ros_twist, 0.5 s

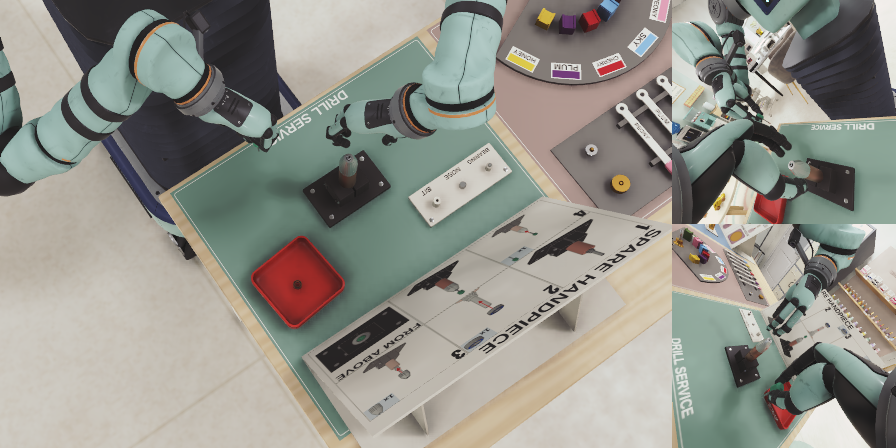R 420 -50 168, 5 3 -100, 88 47 6, 2, tips 12 29 104, 13 48 105, 6 38 53. L 496 69 161, 0 0 -100, 63 78 0, 40, tips 13 -13 104, 20 -65 105, 5 -66 105. Base. Camera 835 -232 1234, -24 18 -95, 58 82 1

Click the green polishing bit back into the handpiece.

right_twist: {linear: {x: 0.126, y: 0.162, z: 0.025}, angular: {x: 0.02, y: -0.01, z: -0.18}}
right_gripper: {position: 0.000}
right_thumb: {thumb_x: 0.000, thumb_y: 0.000, thumb_z: 0.000}
right_index: {index_x: 0.000, index_y: 0.000, index_z: 0.000}
right_middle: {middle_x: 0.000, middle_y: 0.000, middle_z: 0.000}
left_twist: {linear: {x: 0.000, y: 0.053, z: -0.004}, angular: {x: 0.00, y: 0.00, z: 0.70}}
left_gripper: {position: 0.040}
left_thumb: {thumb_x: 0.000, thumb_y: 0.000, thumb_z: 0.000}
left_index: {index_x: 0.000, index_y: 0.000, index_z: 0.000}
left_middle: {middle_x: 0.000, middle_y: 0.000, middle_z: 0.000}
cmd_vel: {linear: {x: 0.000, y: 0.000}, angular: {z: 0.000}}
